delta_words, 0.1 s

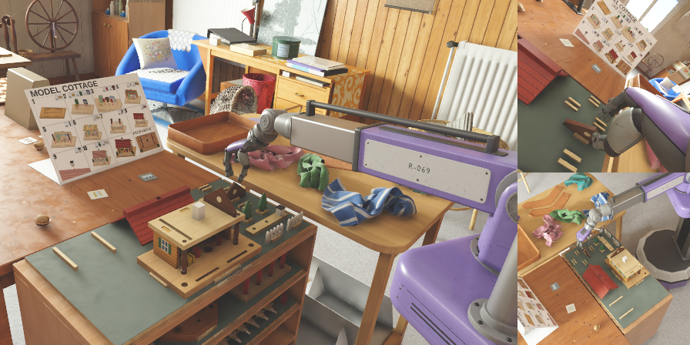R -9 591 1196, 0 100 0, -76 0 65, 27, tips 15 27 122, 23 69 123, 7 69 123, -9 31 79, -18 32 70. Base. Camera 692, 5 43 90, 99 -10 0

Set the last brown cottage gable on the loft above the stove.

R down 1 close 4t500504500i500498500m500496500r500500499l500500500 B500500500
